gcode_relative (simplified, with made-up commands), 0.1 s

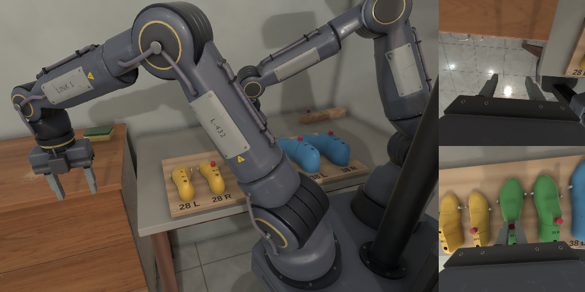R 390 99 107, 21 -4 -98, -17 -99 0, 13. L 376 560 130, 0 0 -100, -18 -98 0, 60. Base. Camera -195 458 499, 79 -38 -49, -45 -89 -3

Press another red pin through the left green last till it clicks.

T1 G91 G1 X0.0 Y0.1 Z-5.9 A0.0 B0.0 C0.0 S0.3
